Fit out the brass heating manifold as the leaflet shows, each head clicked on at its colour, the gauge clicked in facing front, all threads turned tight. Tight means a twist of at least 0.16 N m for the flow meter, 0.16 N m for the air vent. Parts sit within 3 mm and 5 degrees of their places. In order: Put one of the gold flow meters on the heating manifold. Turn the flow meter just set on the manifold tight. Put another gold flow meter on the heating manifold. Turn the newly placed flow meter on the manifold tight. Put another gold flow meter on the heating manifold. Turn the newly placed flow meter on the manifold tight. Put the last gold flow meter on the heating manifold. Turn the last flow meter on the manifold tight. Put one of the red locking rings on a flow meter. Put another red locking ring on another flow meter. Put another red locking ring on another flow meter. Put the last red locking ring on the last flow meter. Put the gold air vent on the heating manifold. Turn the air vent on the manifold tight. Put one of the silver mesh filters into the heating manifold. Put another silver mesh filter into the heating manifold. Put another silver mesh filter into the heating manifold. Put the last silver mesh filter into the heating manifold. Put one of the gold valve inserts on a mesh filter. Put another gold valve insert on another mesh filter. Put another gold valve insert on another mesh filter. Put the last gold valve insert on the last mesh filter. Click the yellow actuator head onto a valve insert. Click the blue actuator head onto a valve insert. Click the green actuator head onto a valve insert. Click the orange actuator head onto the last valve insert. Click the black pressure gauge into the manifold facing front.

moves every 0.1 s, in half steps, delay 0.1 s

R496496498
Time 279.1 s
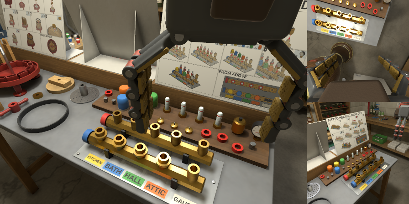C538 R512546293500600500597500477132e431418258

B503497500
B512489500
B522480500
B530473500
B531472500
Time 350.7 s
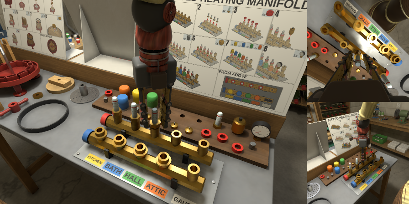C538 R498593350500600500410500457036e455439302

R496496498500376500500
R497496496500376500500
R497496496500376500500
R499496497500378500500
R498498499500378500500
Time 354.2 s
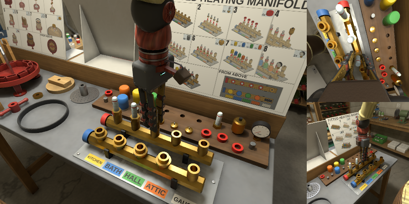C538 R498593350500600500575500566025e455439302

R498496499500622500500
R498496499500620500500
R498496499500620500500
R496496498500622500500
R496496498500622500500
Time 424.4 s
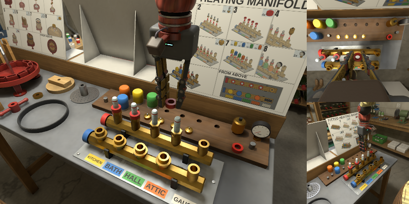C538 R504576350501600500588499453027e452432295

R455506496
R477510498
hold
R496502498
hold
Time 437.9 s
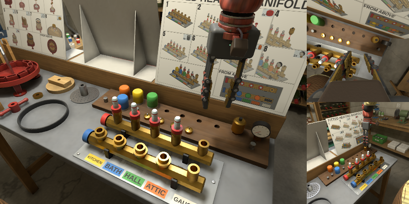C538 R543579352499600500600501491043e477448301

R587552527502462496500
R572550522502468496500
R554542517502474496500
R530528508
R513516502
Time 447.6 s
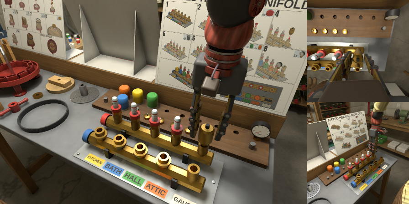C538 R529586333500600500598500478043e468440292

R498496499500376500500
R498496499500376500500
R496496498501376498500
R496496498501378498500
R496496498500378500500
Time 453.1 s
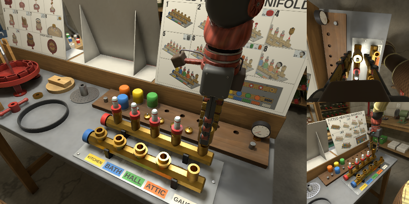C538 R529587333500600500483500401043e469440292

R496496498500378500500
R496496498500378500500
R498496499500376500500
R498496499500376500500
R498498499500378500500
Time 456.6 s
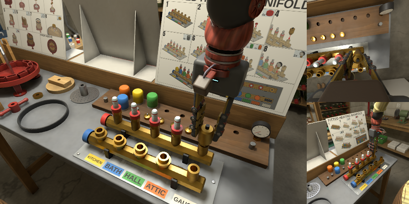C538 R529587333500600500576500435034e469440292

R495496496500622500500
R495496496500624500500
R495496497500624500500
R495496497500622500500
R495496497500622500500
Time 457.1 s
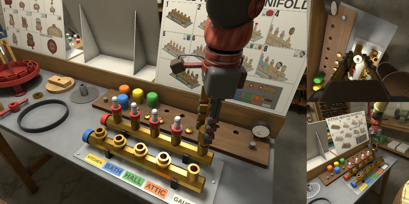C538 R529587333500600500468500405034e469440292

R496496498500622500500
R496496498500622500500
R496496498500622500500
R496496498500622500500
R496496498500616500510
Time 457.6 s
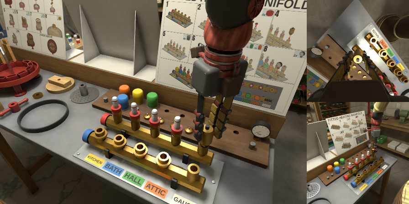C538 R529587333500600500404500473034e469440292

R496496498502582501509
R496496498502544501500
R498496499500516500500
hold
hold
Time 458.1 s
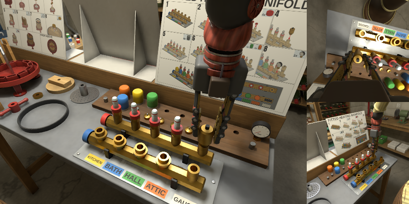C538 R529587333500600500403500523041e469440292

R496496498500492500500
R496496498500454500500
R496496498500412500500
R498496499500386500500
R498496499500382500500
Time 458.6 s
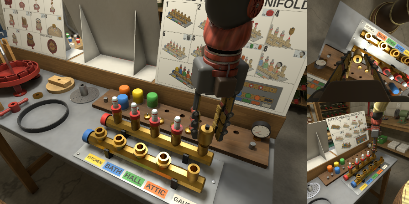C538 R528587333500600500404500472043e469440292

R499496497500382500500
R497496496500382500500
R497496496500382500500
R498496499500382500500
R498496499500382500500
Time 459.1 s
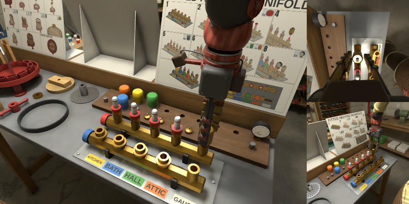C538 R529587333500600500476500403043e469440292

R498496499500382500500
R496498498500382500500
R498496499500382500500
R498496499500382500500
R498496499500382500500
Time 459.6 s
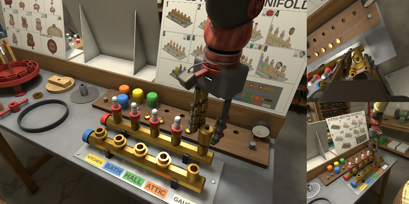C538 R529587333500600500572500431043e469440292

R497498496500382500500
R498496499500382500500
R498496499500382500500
R498496499501382498479
R496496498501382498500
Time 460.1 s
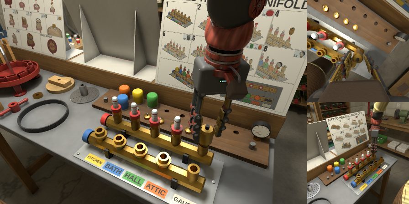C538 R529587333500600500596500528043e469440292

R496496498500388500500
R496496498500428500500
R498498499500472500500
R496496498500496500500
hold
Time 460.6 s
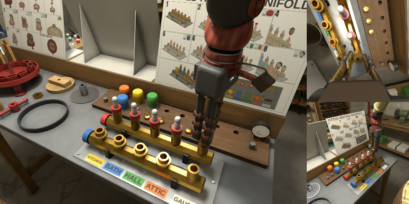C538 R529587333500600500569500573034e469440292

hold
hold
R497498496500548500500
R497498496500596500500
R497498496500622500500
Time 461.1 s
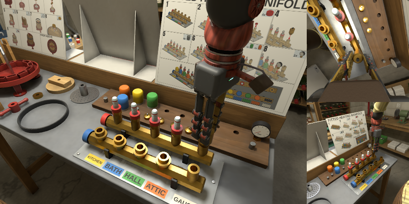C538 R529587333500600500588500548034e469440292

R496498498500622500500
R496498498500622500500
R496498498500622500500
R496498498500624500500
R497498496500624500500
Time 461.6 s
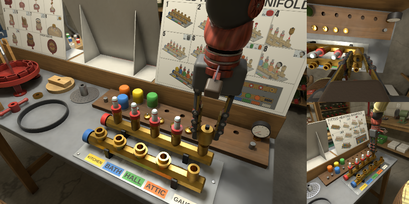C538 R529587333500600500583500444034e469440292

R497498496500624500500
R496498498500622500500
R496498498500622500500
R496498498500622500500
R496498498500622500500
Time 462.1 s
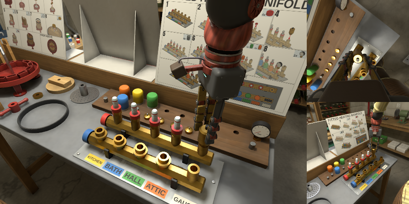C538 R529587333500600500490500401034e469440292

R497498496500620500500
R497498496500602500500
R497498496500580500500
R497498496500558500500
R497498496500542500500
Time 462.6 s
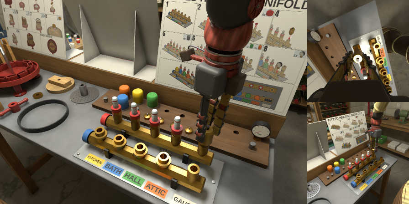C538 R529587333500600500420500439034e469440292

R497498496500528500500
R497498496500520500500
R497498496500514500500
R497496496500510500500
R497496496500508500500
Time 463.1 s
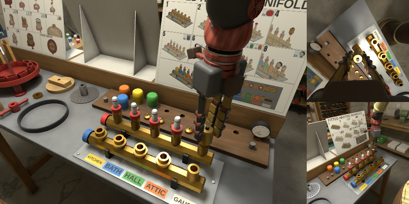C538 R529587333500600500412500453034e469440292

R497496496500508500500
R497496496500508500500
R497496496500508500500
R497496496500508500500
R497496496500508500500
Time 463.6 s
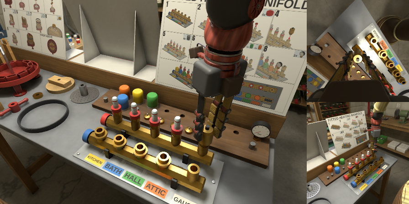C538 R529587333500600500409500459034e469440292

R497496496500508500500
R497496496500508500500
R497496496500510500500
R496496498500500500500
hold
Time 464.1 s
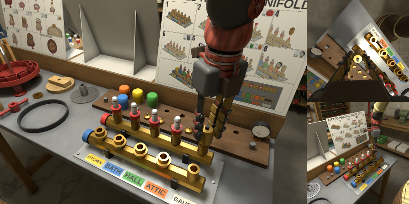C538 R529587333500600500407500464034e469440292

hold
hold
hold
R498496499500498500510
R498496499500498500509
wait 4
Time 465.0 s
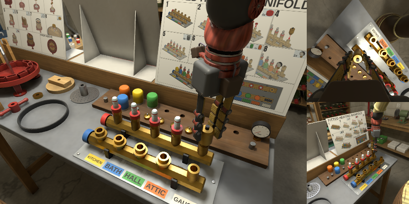C538 R529587333500600500407500463042e469440292

hold
hold
R494470499
R489444504500498500500
R472422520500486500500
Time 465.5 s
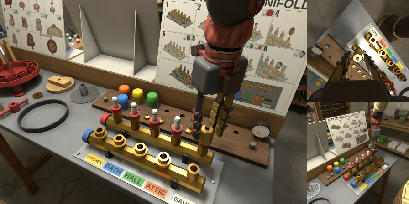C538 R528582333500600500407500462043e466437291

R453420537500472500480
R432434556500454500500
R422458569500438500500
R415484574499428502500
R415498574499428502500
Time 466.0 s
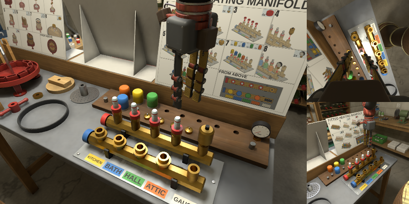C538 R512569348501600500432500427033e454430293

R415510574499428502500
R413518573502428501500
R413524573502428501500
R416528572502430501500
R417532573501430503500
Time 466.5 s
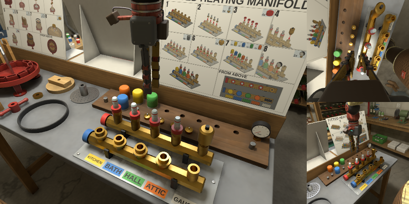C538 R491574367501600499488500401023e446433303

R417536573501430503500
R418540571502432501500
R419544570502432501500
R420546568502430501500
R422548569502430501500
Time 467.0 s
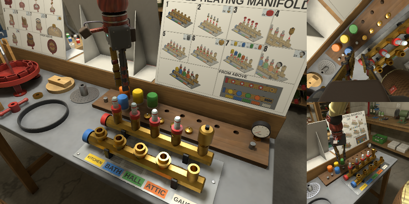C538 R470585386501600499547499412023e440440318

R423552567502430501500
R426554564502432501500
R437550556502440501500
R450544542502452501500
R471532523502472501500
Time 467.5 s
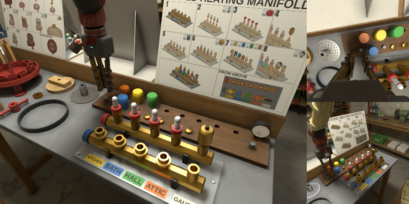C538 R453598401501600499586499449023e433451331

R489520508
R500508500
R501502498
hold
hold
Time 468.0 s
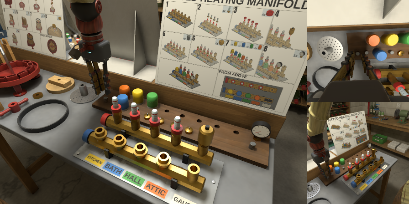C538 R451601403501600500588499453023e433453333

hold
R502498496
R504498495
hold
hold
hold
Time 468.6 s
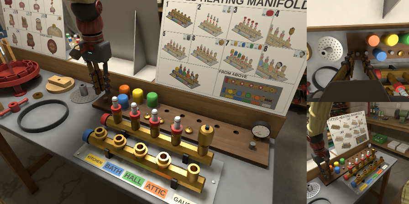C538 R452601402501600500588499453023e433453333

R503516499
R503532499501500503477
R501536498
R501522498
R501508498
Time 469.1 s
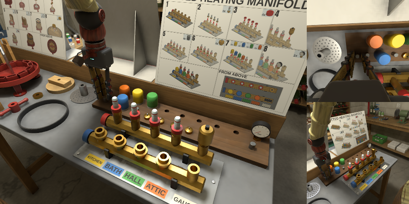C538 R452608403500600500588500452022e434458336

hold
hold
hold
hold
hold
